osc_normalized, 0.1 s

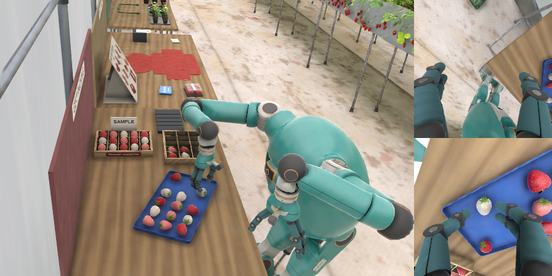R 405 -85 61, -1 -1 -100, 86 51 -1, 44, tips 0 -31 146, 12 30 147, -12 30 147. L 376 412 225, 0 0 -100, 59 -81 0, 126, tips 0 75 145, 12 -74 147, -12 -74 147. Camera 905 1157 1027, -32 -81 -50, -94 32 8

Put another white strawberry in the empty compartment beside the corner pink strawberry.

[-0.005, -0.003, -0.054, 0.011, 0.008, -0.015, 0.47, 0.000, 0.006, 0.000, 0.000, 0.000, 0.000, 0.000, 0.000, 0.000, 0.000, 0.000, 0.000, 0.000, 0.000, 0.000, -1.00, 0.000, 0.000, 0.000, 0.000, 0.000, 0.000, 0.000, 0.000, 0.000]
